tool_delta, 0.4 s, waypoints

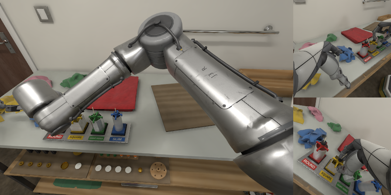R -313 416 384, -6 100 7, -8 -7 99, 27, tips 15 28 134, 25 71 135, 7 71 134, -11 43 71. L -622 391 356, 48 87 -14, -30 0 -95, 104, tips 9 10 133, 25 -112 135, 7 -113 135, -11 -113 131. Base. Head -15 40. Camera 538, 0 64 77, 100 0 0

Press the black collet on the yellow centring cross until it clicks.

R499498499504499500503t500500500i501502502m500503503r500500500 L498499500500500500500 B500500500
